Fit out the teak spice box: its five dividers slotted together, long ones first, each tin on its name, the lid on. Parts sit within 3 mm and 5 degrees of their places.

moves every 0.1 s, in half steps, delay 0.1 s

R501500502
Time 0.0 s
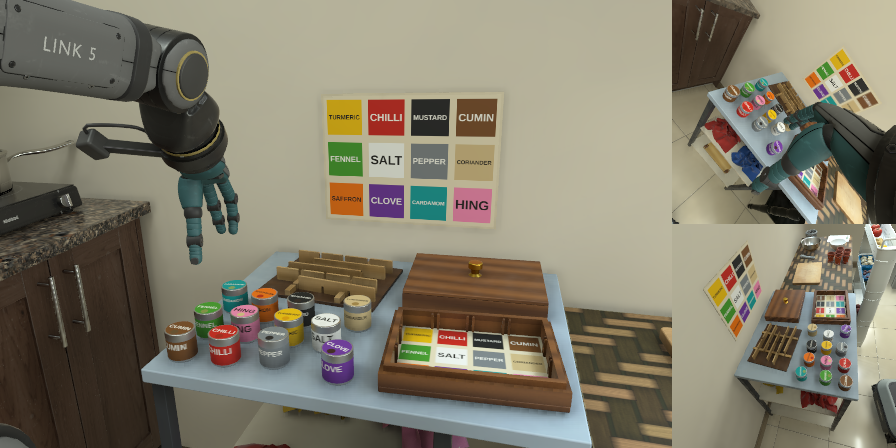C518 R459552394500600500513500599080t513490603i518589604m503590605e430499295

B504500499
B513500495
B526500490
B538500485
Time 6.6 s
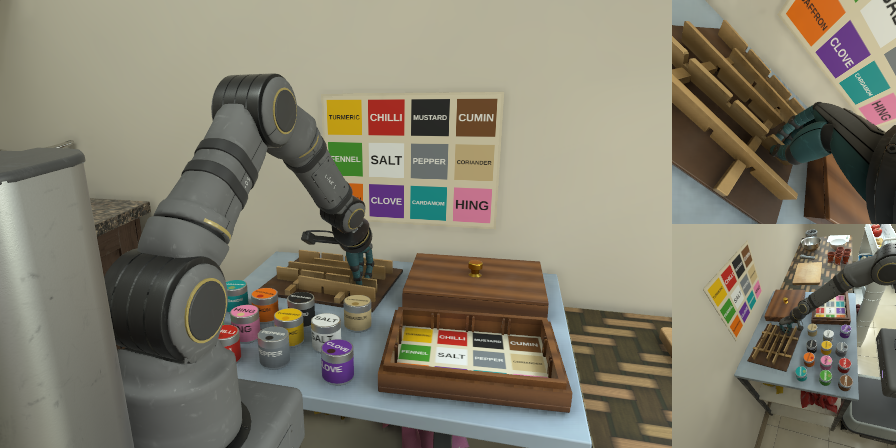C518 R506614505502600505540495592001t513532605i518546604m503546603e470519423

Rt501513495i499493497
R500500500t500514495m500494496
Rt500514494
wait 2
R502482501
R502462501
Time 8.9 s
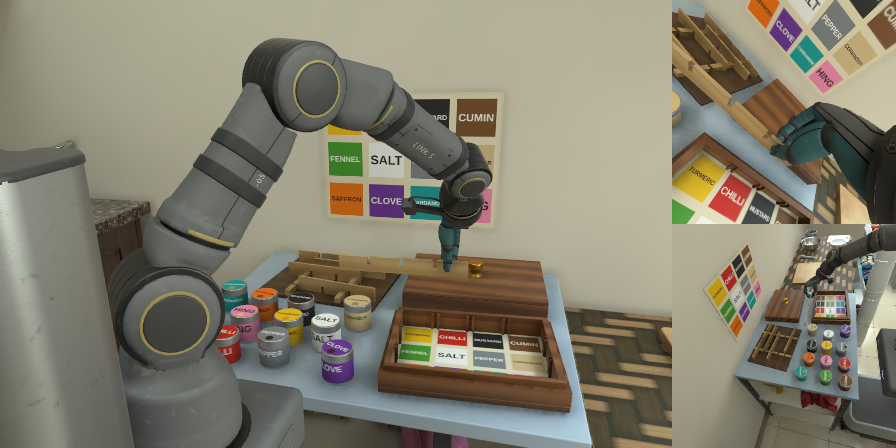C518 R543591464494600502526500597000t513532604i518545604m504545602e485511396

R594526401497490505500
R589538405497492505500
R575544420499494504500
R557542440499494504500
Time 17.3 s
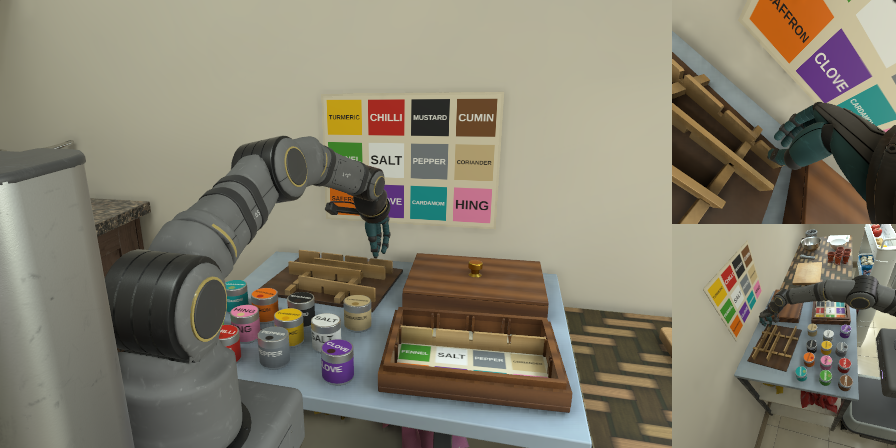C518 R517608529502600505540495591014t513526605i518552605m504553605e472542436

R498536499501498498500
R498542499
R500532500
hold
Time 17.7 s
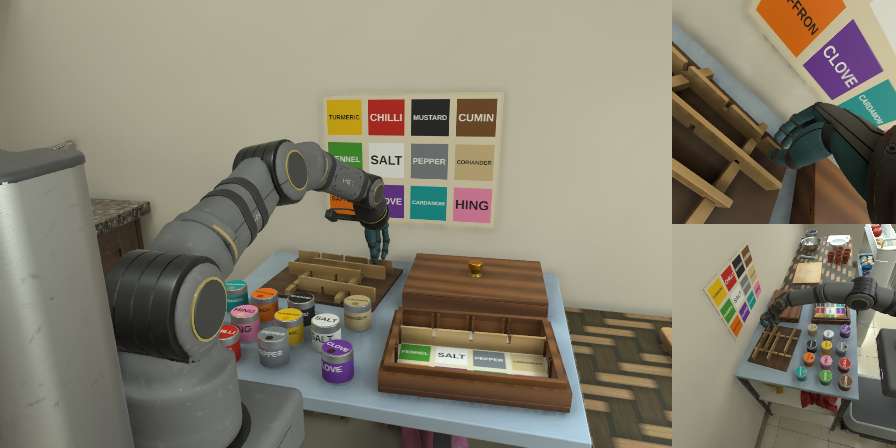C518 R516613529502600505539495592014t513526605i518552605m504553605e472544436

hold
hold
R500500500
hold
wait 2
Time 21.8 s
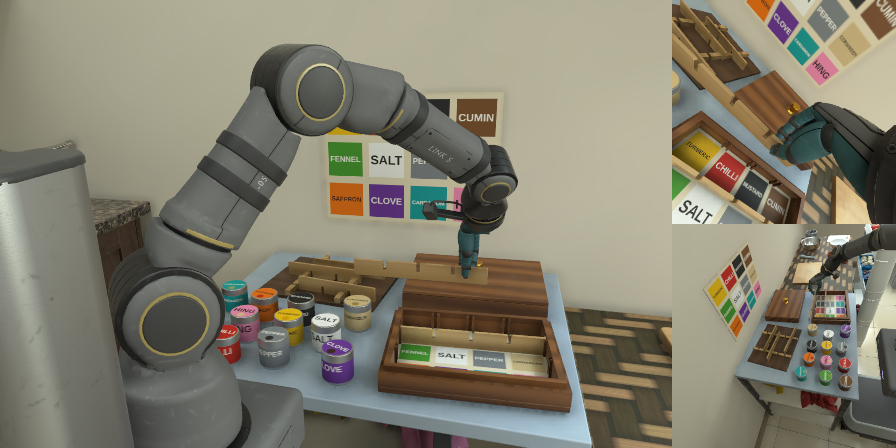C518 R550591453493600501524501597000t513533604i518546604m503545602e488512393

R557524374497492505500
R554536380499492504500
R547542399499494504500
R537540423499496504500
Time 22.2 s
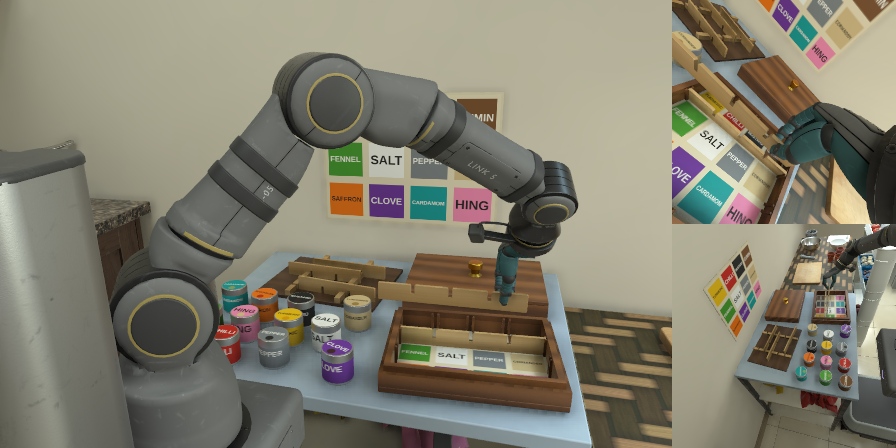C518 R559595433491600499519502598000t513533604i518546604m503545602e494516387

R522528456
R509516480
R502504494498498499500
hold
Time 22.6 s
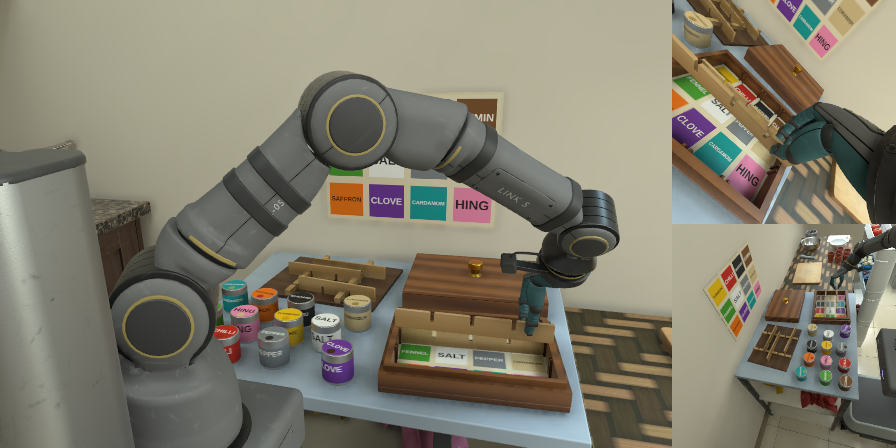C518 R563600425489599499518503598000t513533604i518546604m503545602e497519385

hold
R499500502500500500500
R501504504499500498500
R501514504494498492500
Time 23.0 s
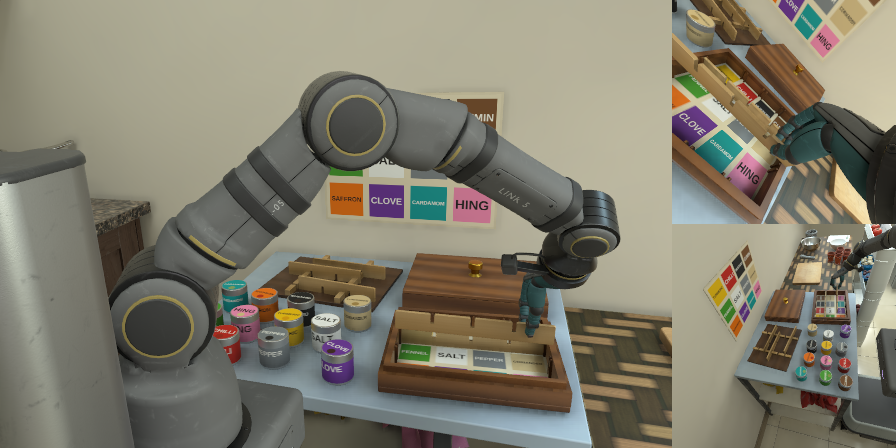C518 R563600425489599498517504598000t513533604i518546604m503545602e497519386

R500520506492496490500
R501520504
R499518502497498495500
R499516502
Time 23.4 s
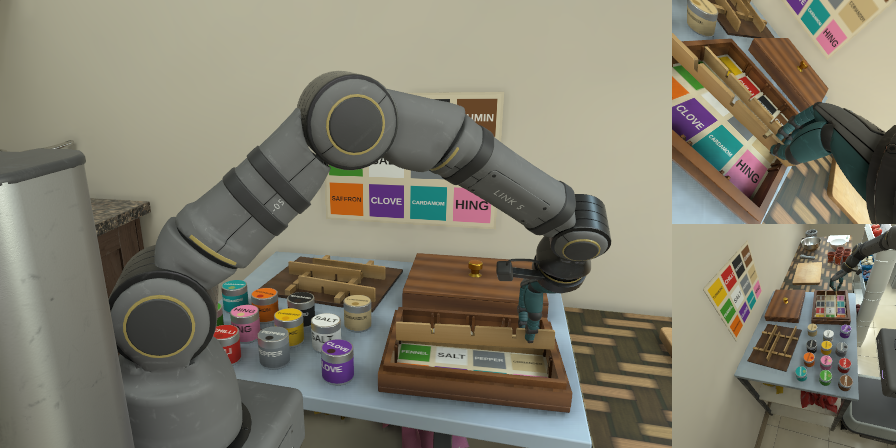C518 R563603425494600495516506599000t513533604i518546604m503545602e497519386

R498514501
R495508503
R495506503499500502500
R496506501
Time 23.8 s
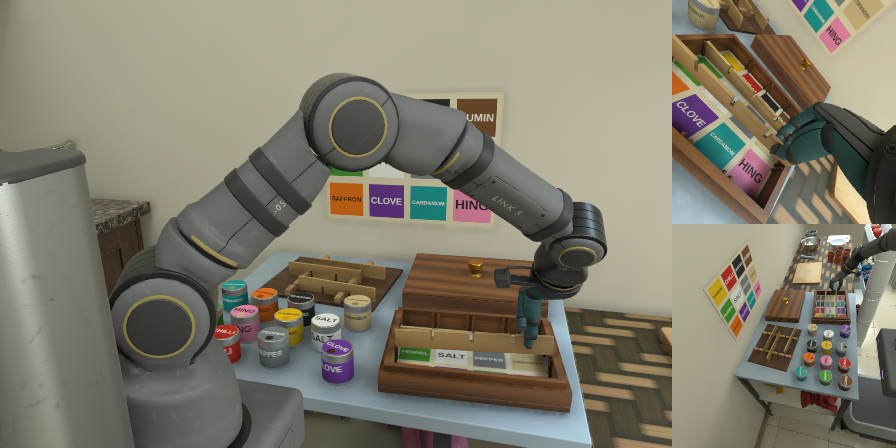C518 R563605425494600495516506599000t513533604i518546604m503545602e497519387

R500510500501500504500
R502512501500500506500
R504510501
R504508499501500504500
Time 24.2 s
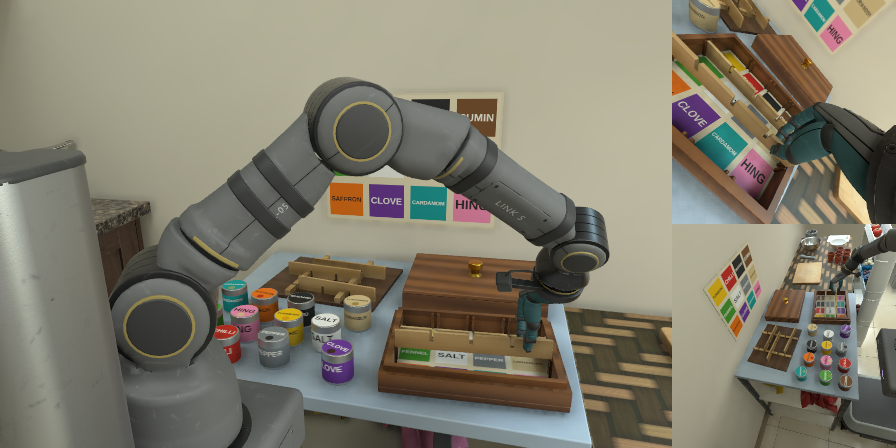C518 R563607425492600495515507599000t513533604i518546604m503545602e499521387

R504504499
hold
hold
hold
R502508501
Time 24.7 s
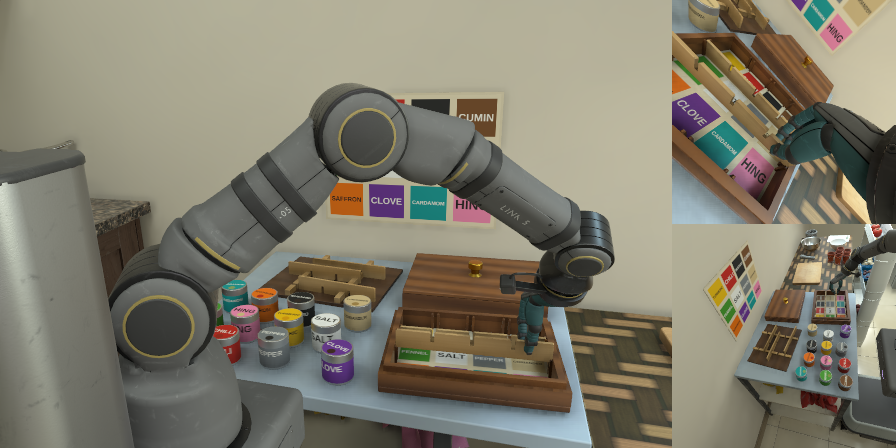C518 R563607425491599495515506599000t513533604i518546604m503545602e500522387

R502514501
R502520501
R502522501
R500522500
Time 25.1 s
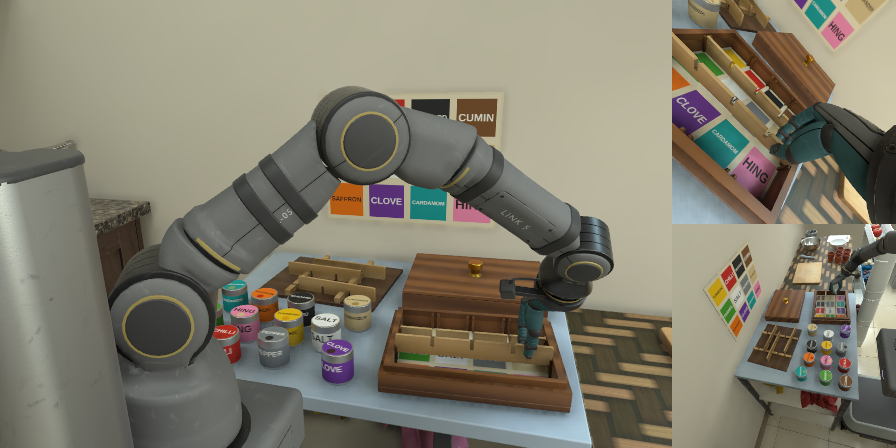C518 R563609425491599495515506599000t514533604i518546604m503545602e500522387

R500520500
R500516500
R499512502
R499508502
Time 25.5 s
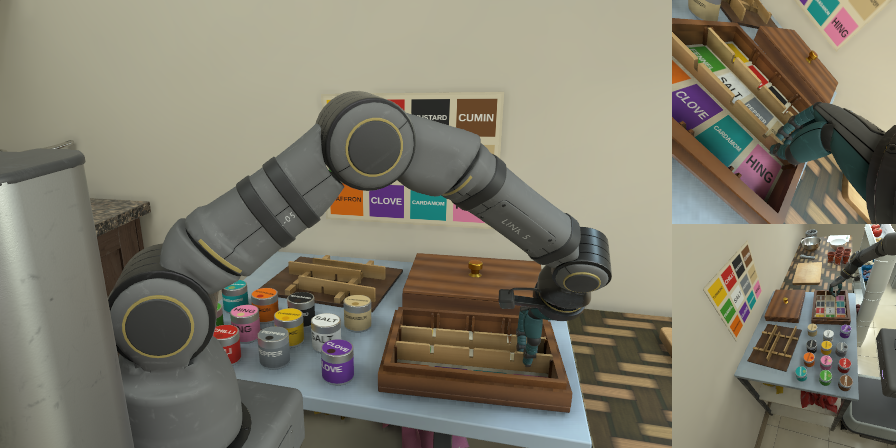C518 R563613425491599495515506599000t514533604i518546604m503545602e501524387

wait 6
R499500502
hold
hold
Rt500507498i500497499m500497499
R499502502t501500500i500500501m500500501
Rt500499500i500501500m500501500
Rt500499500i500502500m500502500
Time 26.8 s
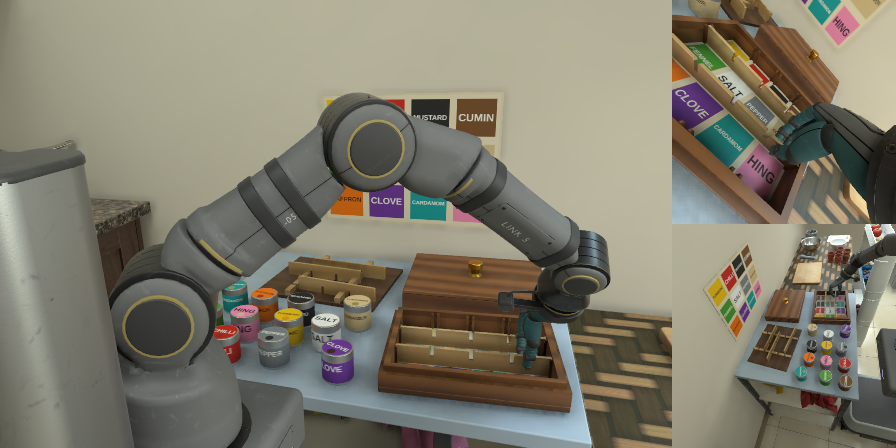C518 R563613425491599495515506599002t514531605i518547605m502545603e502524387

Rt500498499i500502499m500503499
R499496502t500498500i500503500m500503500
R499474502i500502500m500501500
R499450502t500497500i500501500
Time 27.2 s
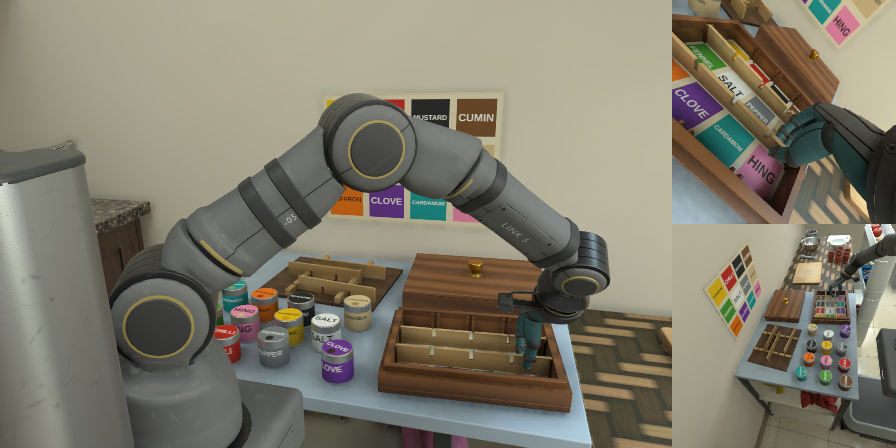C518 R563613426491599495515506599007t513529605i518549604m503548602e501524387

R500434500i500501501m500502502
R497432503500502500500i500502501m501503502
R477442525500504500500m501504502
R455456552502508499500t499499500i499502500
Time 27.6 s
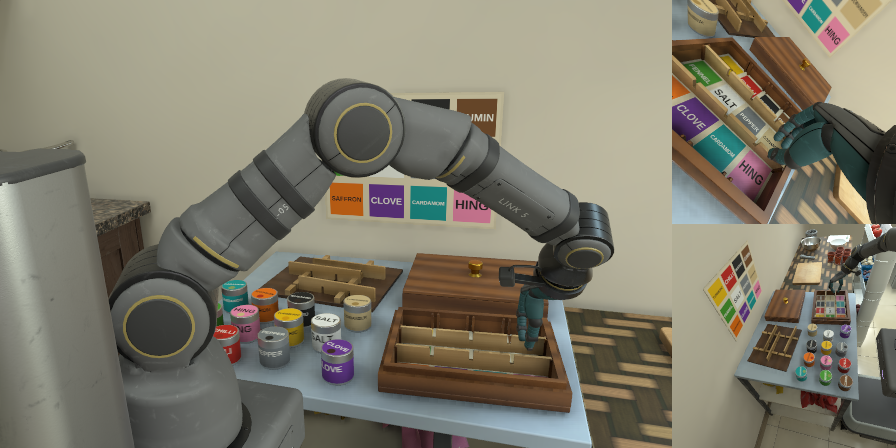C518 R563603426491599495516506599011t513527604i518551605m503550604e499520387

R432474579503510497500
R417488596503512495500
R411496603503512495500
R409498604503512495500
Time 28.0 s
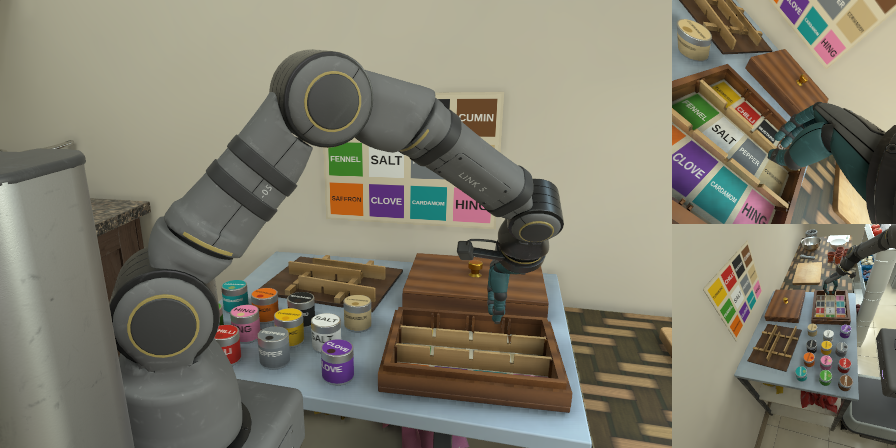C518 R552599438493600497522504598013t513526604i517552605m503552605e491513389

R409498604503512497500
R406500606503512497500
R406500606503512497500
R408500606503512495500
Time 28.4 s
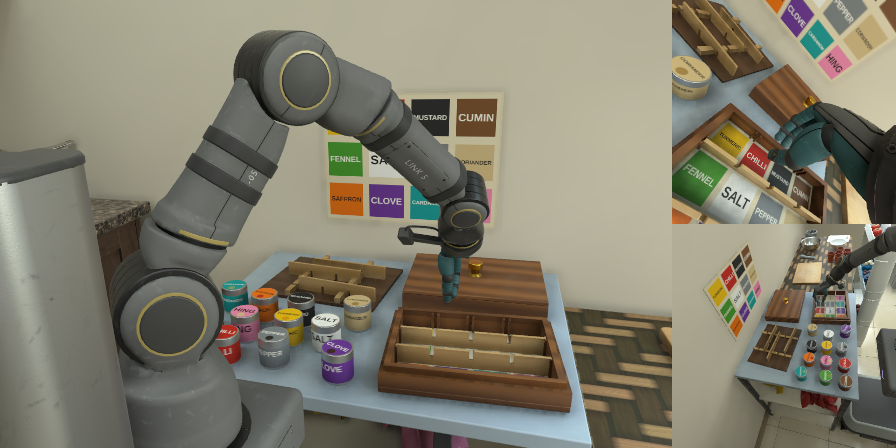C518 R535599458495600500529502596013t512526604i517553605m503552605e481508394

R409498604503512495500
R409500604503512495500
R409504604503512495500
R409510604505512495500
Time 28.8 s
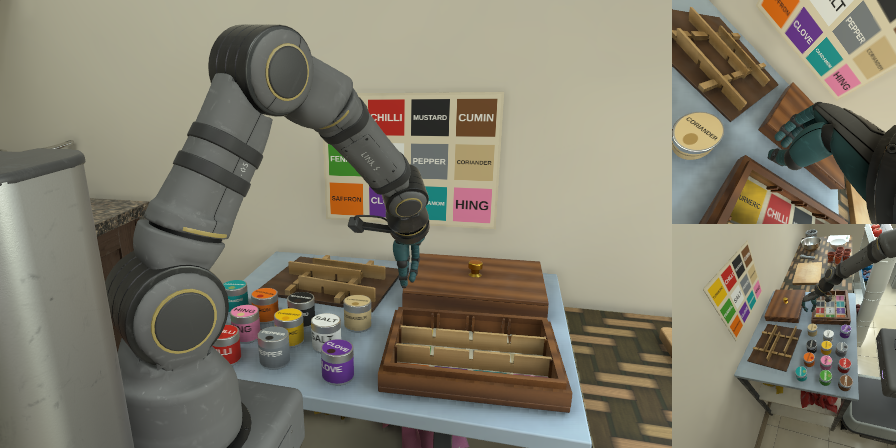C518 R520599475498600502536499593013t512526604i517553605m503552605e474507401

R411522603505512495500
R417532596505512495500
R429540581503510495500
R447538563503508497500
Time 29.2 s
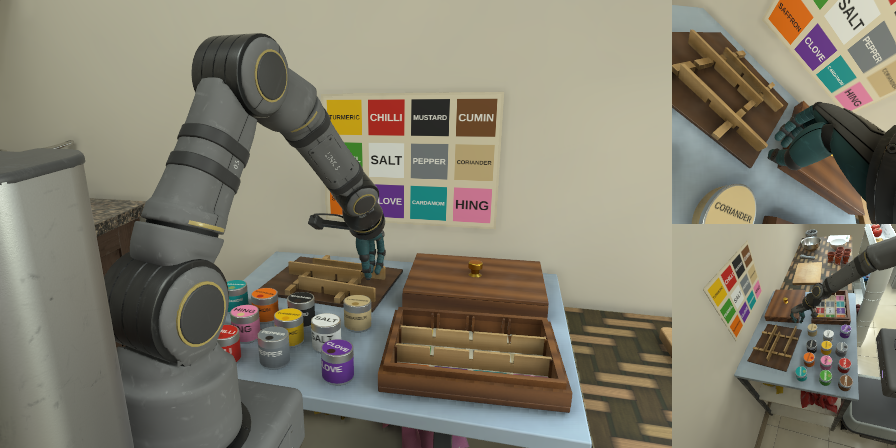C518 R507604491501600504542496591013t512526604i517553605m503552605e467509412

R468526537
hold
R497504505501502498500
hold
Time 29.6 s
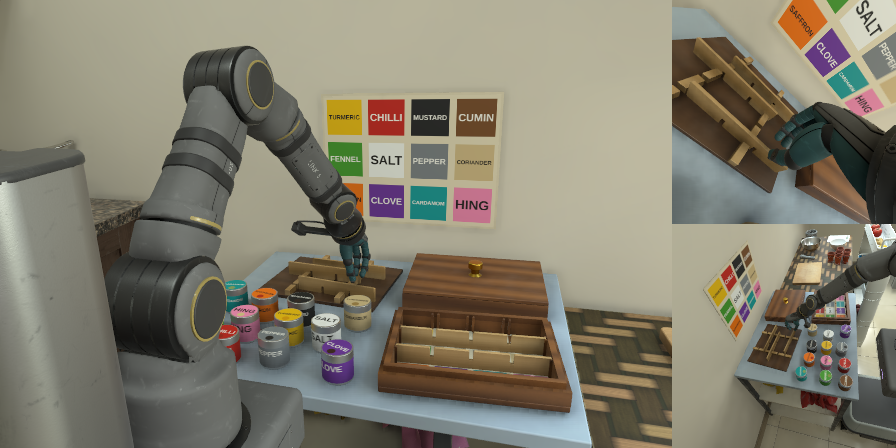C518 R503607496502600505544495590013t512526604i517553605m503552605e464512416

R500500500
hold
hold
R508504494
R513512491499498502500
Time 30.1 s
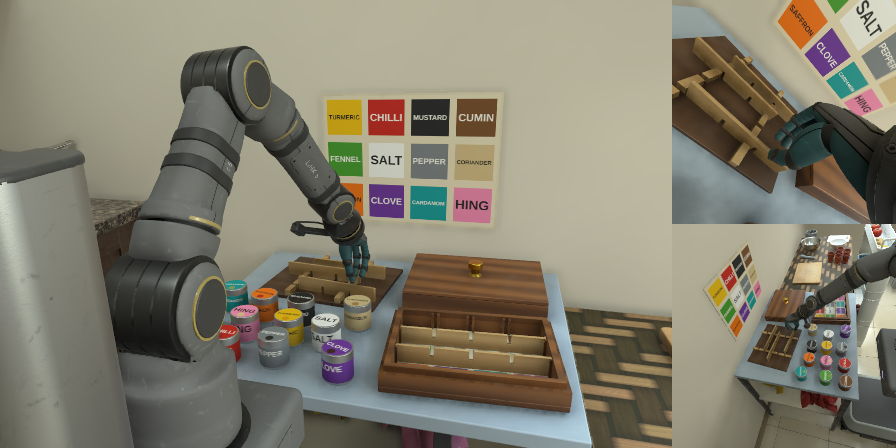C518 R502607496503600505545495589013t512526604i517553605m503552605e463512417

R513524491
R507534496
R502532499
R500526500
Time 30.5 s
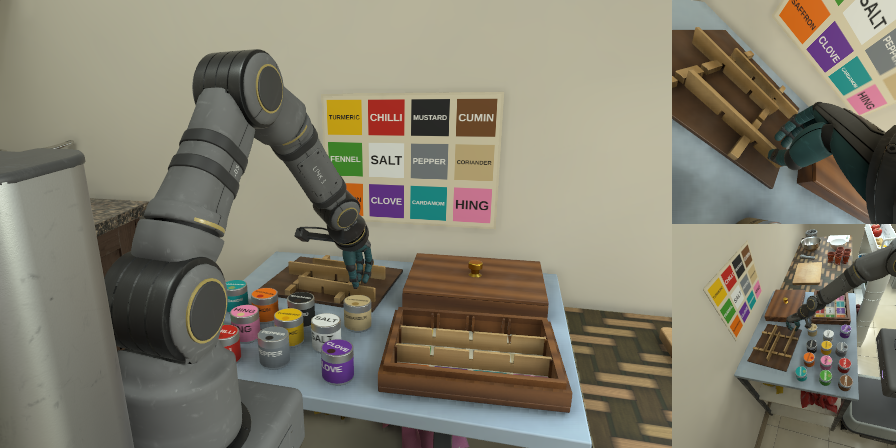C518 R504611495502600504544495590013t512526604i517553605m503552605e467513416

R500514500
hold
R500502500
hold
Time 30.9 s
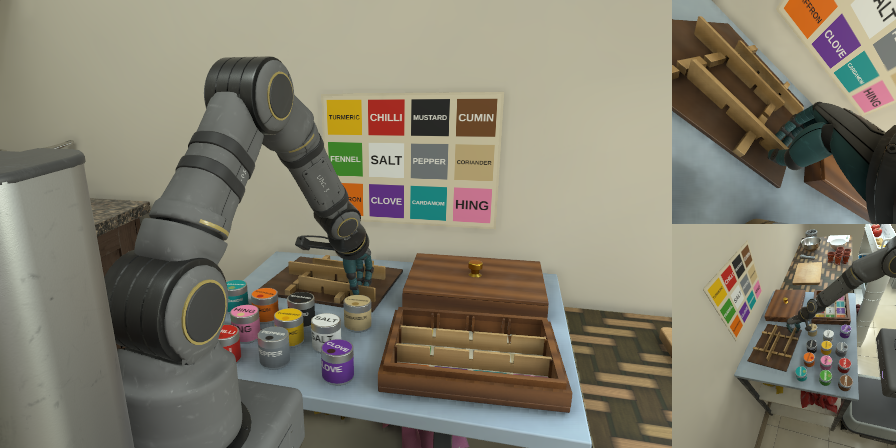C518 R504614495502600505544495590013t512526604i517553605m503552605e469514417

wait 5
R502500499
hold
hold
hold
